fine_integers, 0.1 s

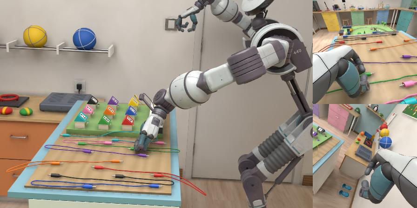R 523 -456 401, -1 0 -100, 100 0 -1, 8, tips 24 38 133, 27 78 136, 8 54 93. L 674 550 13, 48 8 -87, 18 -98 0, 0, tips 25 -44 132, 27 -73 134, 8 -54 91. Base. Camera 457 2134 688, 8 -96 -28, -99 -10 5
52285,-45633,40106,-22163,-22165,6,791,2438,3798,13329,2651,7842,13557,849,5416,9276,67445,55033,1258,-29888,-2722,-7798,0,2462,-4381,13181,2714,-7318,13377,848,-5449,9065,0,0,0

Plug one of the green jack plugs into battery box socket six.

52300,-45661,40082,-22160,-22162,0,783,2435,3871,13263,2662,7827,13561,845,5427,9205,67420,55022,827,-29878,-2714,-7825,414,2428,-4023,13305,2679,-7545,13502,815,-5444,9332,-3,-8,-2
